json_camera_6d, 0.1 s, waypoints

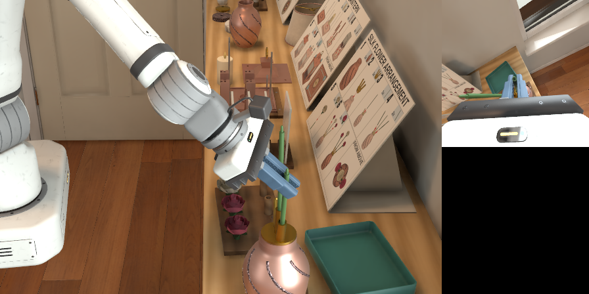R 102 59 1006, 71 60 36, -28 71 -64, 7. Base. Camera 1613, 0 -87 -50
{"arm": {"position": [0.102, 0.059, 1.006], "rotation": [0.643, -0.360, -0.676, -0.278, 0.713, -0.644], "gripper": 0.007}, "base": [0.000, 0.000, 0.000]}

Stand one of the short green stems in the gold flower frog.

{"arm": {"position": [0.102, 0.080, 1.029], "rotation": [0.658, -0.347, -0.668, -0.275, 0.716, -0.642], "gripper": 0.000}, "base": [0.000, 0.000, 0.000]}
